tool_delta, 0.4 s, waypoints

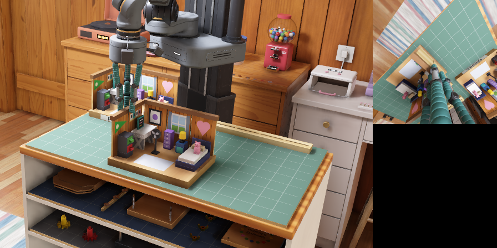R -133 522 1354, 0 100 0, -90 0 44, 22. Base. Camera 681, 3 38 92, 100 -7 0

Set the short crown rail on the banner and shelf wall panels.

R500499500500500500510
